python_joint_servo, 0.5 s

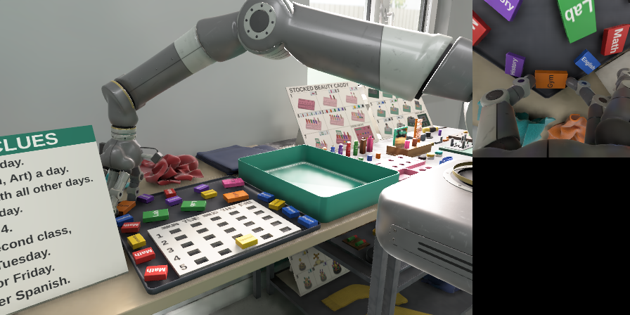R joints -23 65 9 50 -23 69 -122, 742 362 33, 7 12 -99, -66 75 4, 58, tips 0 -42 176, 30 120 160, 0 39 178, -30 121 161. Torso joints 721. Base. Camera -83 562 387, 79 -54 -29, -57 -82 -3
arm.servo_j([-0.394, 1.133, 0.155, 0.878, -0.403, 1.199, -2.137])
arm.gripper.move(0.058)
arm.move_thumb(0.000, -0.042, 0.176)
arm.move_index(0.030, 0.120, 0.160)
arm.move_middle(0.000, 0.039, 0.178)
arm.move_ring(-0.030, 0.121, 0.161)
torso.move(0.721)
base.move(0.000, 0.000, 0.000)

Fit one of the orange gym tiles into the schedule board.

arm.servo_j([-0.368, 1.025, 0.188, 0.982, -0.418, 1.225, -2.239])
arm.gripper.move(0.044)
arm.move_thumb(0.000, -0.039, 0.175)
arm.move_index(0.030, 0.111, 0.167)
arm.move_middle(0.000, 0.035, 0.177)
arm.move_ring(-0.030, 0.119, 0.163)
